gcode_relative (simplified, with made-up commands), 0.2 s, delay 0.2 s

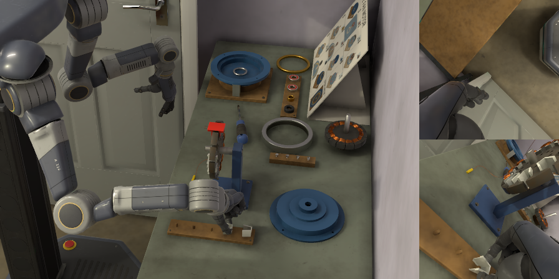R 549 -205 837, 26 3 -96, 0 100 4, 6, tips 15 30 124, 16 59 125, 7 44 72, -10 40 64, -21 39 58. L 188 423 743, -71 19 -68, -69 1 73, 96, tips 15 12 123, 21 -106 124, 4 -106 125, -12 -107 122, -28 -104 102. Base. Camera 719 -1451 2082, -14 78 -61, 99 17 0

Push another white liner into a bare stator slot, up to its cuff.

T1 G91 G1 X-0.4 Y-0.5 Z5.5 A0.0 B0.0 C0.0 S0.0
T1 M100 (middle) 0.0 0.0 -0.9
T1 M100 (ring) 0.0 0.0 -0.9
T1 M100 (little) 0.0 1.0 -0.8
